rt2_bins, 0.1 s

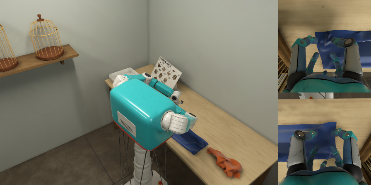R 322 91 63, 1 -1 -100, 79 62 0, 48, tips 0 -31 123, 30 0 123, 0 31 123, -31 0 123. L 461 99 59, 0 0 -100, 61 -79 0, 48, tips 0 31 123, 31 0 123, 0 -31 123, -31 0 123. Base. Camera -672 -812 1353, 51 63 -59, 77 -64 -2

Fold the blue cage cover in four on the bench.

0 127 129 123 128 128 128 158 128 128 128 128 128 128 128 128 128 128 128 128 128 128 125 128 128 128 157 128 128 128 128 128 128 128 128 128 128 128 128 128 128 128
